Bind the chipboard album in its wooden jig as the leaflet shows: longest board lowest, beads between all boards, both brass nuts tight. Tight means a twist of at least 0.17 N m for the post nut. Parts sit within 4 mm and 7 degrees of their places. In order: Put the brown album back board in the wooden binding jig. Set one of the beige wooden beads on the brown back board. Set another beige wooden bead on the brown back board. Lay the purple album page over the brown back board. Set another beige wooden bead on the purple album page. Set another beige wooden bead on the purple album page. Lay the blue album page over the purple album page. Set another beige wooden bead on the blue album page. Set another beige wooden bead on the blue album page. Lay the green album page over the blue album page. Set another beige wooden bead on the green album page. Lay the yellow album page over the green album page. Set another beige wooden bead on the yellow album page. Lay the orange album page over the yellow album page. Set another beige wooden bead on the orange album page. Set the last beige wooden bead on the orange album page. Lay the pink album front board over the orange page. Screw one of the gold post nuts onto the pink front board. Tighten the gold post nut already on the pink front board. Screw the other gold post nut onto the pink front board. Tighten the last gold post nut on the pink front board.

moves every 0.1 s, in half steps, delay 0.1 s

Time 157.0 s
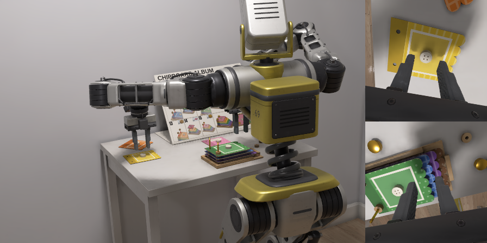C517 R549648682500600500593500537029e611564704 L453660684500600500591500542036e435590616

R559548566502506500500
R548538551502504500500
R534526535500504500500
R516512518
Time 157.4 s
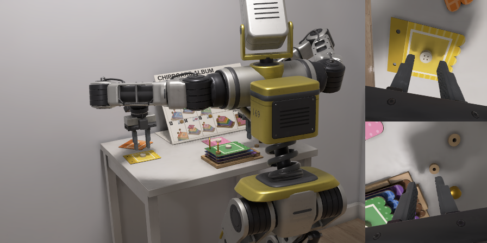C517 R561658695500600500594500534029e625571705 L453660684500600500591500542036e435590616

R505504506
hold
hold
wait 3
R498500498
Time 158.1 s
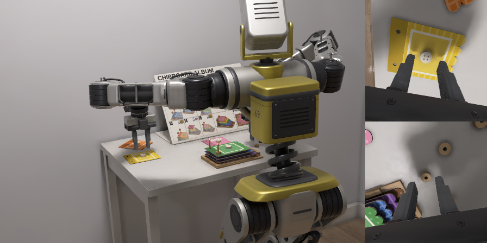C517 R563660698500600500595500533029e627572705 L453660684500600500591500542036e435590616

hold
hold
hold
R500516500
R500532500
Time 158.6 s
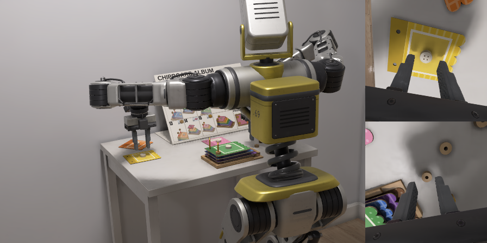C517 R563660697500600500595500533029e627572705 L453660684500600500591500542036e435590616

R500536500
R500528500e486510503
R500516500
hold
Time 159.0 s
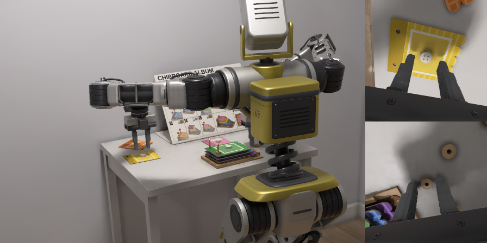C517 R563667697500600499595500533029e625575706 L453660684500600500591500542036e435590616

hold
R500500500500500500480
hold
hold
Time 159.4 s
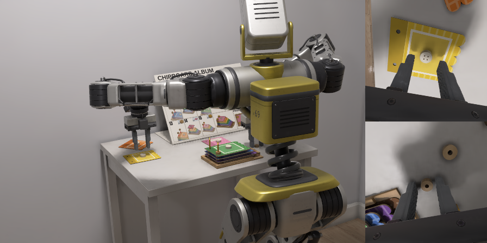C517 R563667697500600500595500533027e624575706 L453660684500600500591500542036e435590616

hold
hold
hold
R500486500
R496470498
